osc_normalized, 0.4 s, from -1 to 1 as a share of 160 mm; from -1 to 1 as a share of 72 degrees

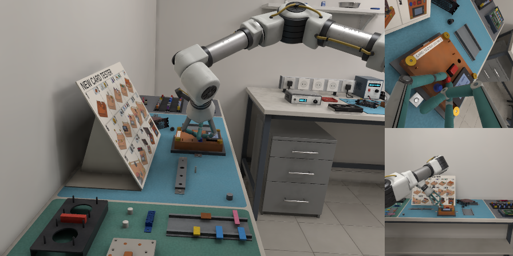R 628 -361 58, 7 -71 -70, -85 -41 32, 31, tips 0 -12 200, -36 -21 140, -10 7 200. Base. Camera 486 633 398, 16 -94 -31, -98 -19 6

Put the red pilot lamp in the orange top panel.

[-0.001, 0.004, -0.023, 0.000, 0.000, 0.000, 0.82, 0.000, 0.000, 0.000, 0.000, 0.000, 0.000, 0.000, 0.000, 0.000, 0.000, 0.000, 0.000]
